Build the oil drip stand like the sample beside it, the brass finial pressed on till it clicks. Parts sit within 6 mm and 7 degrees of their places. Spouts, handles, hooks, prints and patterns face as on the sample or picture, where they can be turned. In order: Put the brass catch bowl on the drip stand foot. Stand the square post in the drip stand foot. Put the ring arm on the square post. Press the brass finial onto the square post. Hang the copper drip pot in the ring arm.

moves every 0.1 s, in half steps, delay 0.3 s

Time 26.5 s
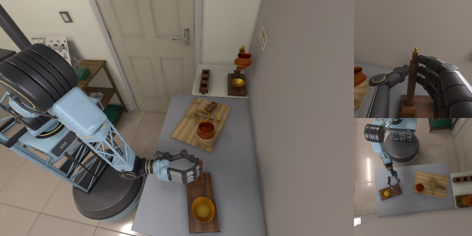C549 R503661323600500499499494400017t500481675i530518678m500521678r470519678e417546327

hold
R500506500t500514495i500493498m500492498r500493498
R500502500t500502500i500499500m500499500r500499500
Rt500499500i500501500m500501500r500501500
R499502498
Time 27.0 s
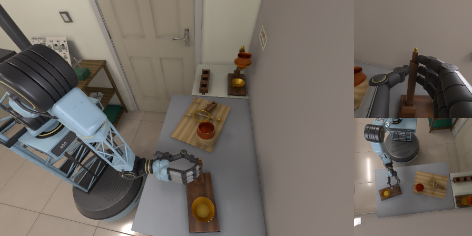C549 R503661323600500499499494400017t500481675i530518678m500521678r470519678e417547327

Rt500499499i500501499m500501499r500500499
Ri500501500r500501500
R500500500t500497500i500504500m500504500r500504500
Rt500491500i500508500m500507500r500507500
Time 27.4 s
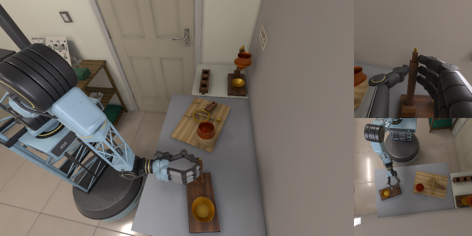C549 R503661323600500499499494400020t500479676i530519678m500523679r470521678e417546327

Rt500487500i500511500m500509500r500510500
Rt500487500i500512500m500510500r500511500
R487500500t500488500i500512500m500511500r500512500
R469500501t500491500i500509500
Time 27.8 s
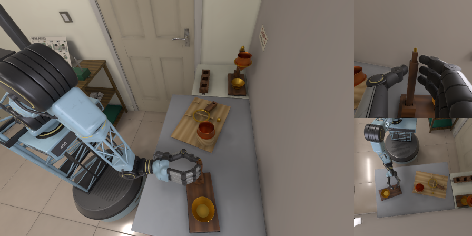C549 R503661323600500499499495400031t500474676i530524678m500527678r470526678e417546327

R458498507501498502500
R462498518500496508500m500501500
R473498542499492517500
R486496571497490524500
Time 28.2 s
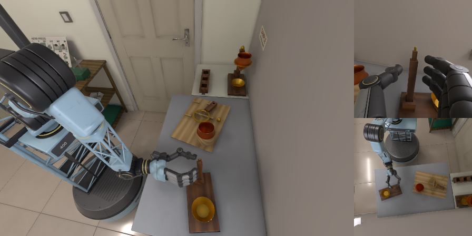C549 R499661323600501499499495400055t500460676i530538678m500539678r470538678e416546326

R500494594495490531500e470430578
R509494604494488533500e463424591
R518492607490488536500e457426593
R524492606488490537500e452432590
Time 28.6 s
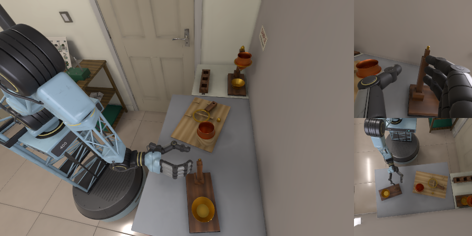C549 R494661334599514504505494400057t500459676i530539678m500539678r470539678e412538331

R528492606488492535500e453440586
R530494606488492535500e458452580
R534494603488490537500e462462572
R537496600488490537500
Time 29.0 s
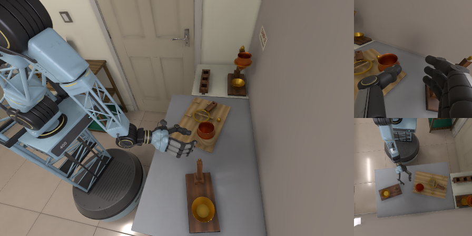C549 R498660357592539510515490402057t500459676i530539678m500539678r470539678e404523350

R539500599488490535500
R539502599488488535500
R540504596488488535500
R541506592490488536500
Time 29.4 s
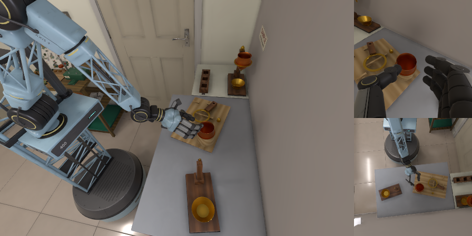C549 R506660379578561512525487404057t500459676i530539678m500539678r470539678e397515366

R543510591492486536500
R545514586492484534500
R543518587491482532500
R544522589491482532500e568560510
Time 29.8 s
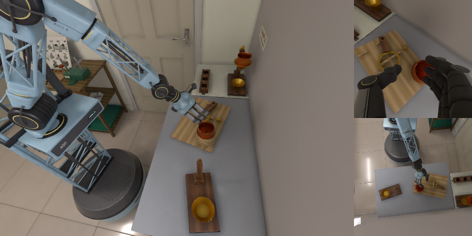C549 R514661399558580513536488408057t500459676i530539678m500539678r470539678e399516376

R547526584491482532500e576572514
R547532580490482530500
R543540579490480528500
R542546575489480526500e569598567
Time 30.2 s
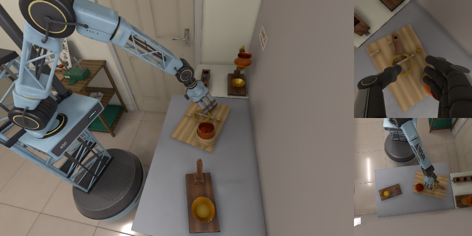C549 R524665418536593513550493414057t500459676i530539678m500539678r470539678e412526379

R541548565489482524500e557600589
R535548560487484521500e546602597
R530548551486486517500e536602591
R522544539489490512500e529590568
